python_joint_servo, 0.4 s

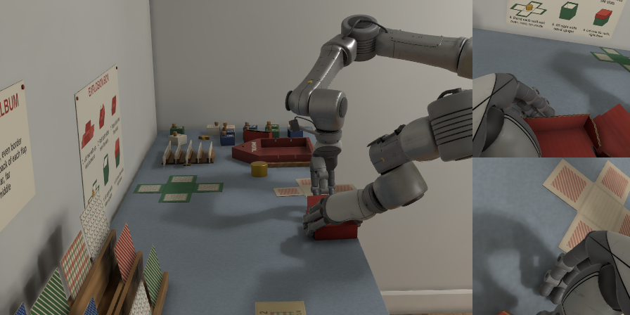R joints 93 49 -99 96 -84 73 -31, 566 -104 37, -4 50 -87, 7 -86 -50, 17, tips 16 34 134, 25 67 135, 7 67 135, -12 68 131. L joints 81 58 -95 124 -164 42 -34, 557 38 33, 7 -72 -69, -100 -9 0, 90, tips 10 3 134, 25 -103 136, 6 -104 135, -11 -104 131. Torso joints 626. Base. Camera 736 1537 591, 2 -97 -26, -100 -2 -3
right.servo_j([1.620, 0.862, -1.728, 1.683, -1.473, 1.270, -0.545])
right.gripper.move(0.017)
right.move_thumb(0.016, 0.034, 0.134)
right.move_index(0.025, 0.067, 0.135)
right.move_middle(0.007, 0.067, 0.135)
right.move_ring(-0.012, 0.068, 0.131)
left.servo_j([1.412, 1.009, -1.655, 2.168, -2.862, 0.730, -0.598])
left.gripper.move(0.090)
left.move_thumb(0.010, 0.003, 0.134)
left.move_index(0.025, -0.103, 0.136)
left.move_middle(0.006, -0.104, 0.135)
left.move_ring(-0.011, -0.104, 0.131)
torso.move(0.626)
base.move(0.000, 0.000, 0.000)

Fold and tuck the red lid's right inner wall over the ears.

right.servo_j([1.525, 0.918, -1.643, 1.695, -1.374, 1.092, -0.641])
right.move_thumb(0.016, 0.033, 0.134)
left.servo_j([1.411, 1.007, -1.655, 2.166, -2.862, 0.728, -0.598])
left.gripper.move(0.075)
left.move_thumb(0.008, -0.010, 0.135)
left.move_index(0.024, -0.096, 0.137)
left.move_middle(0.006, -0.101, 0.135)
left.move_ring(-0.011, -0.101, 0.131)
